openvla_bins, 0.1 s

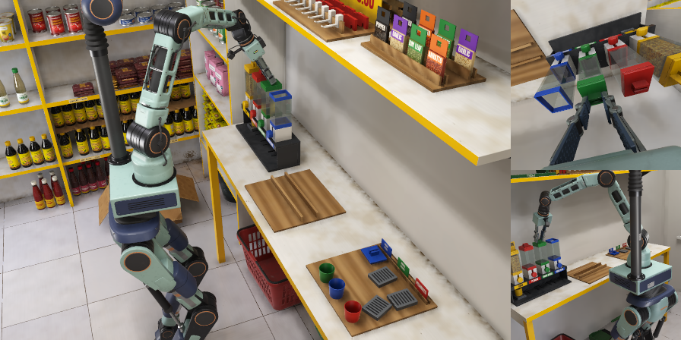R 57 -366 2138, 47 63 62, -35 -51 79, 27. Base. Camera 1226, -3 -83 -56

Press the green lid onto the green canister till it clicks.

128 125 126 129 128 128 35 128 128 128
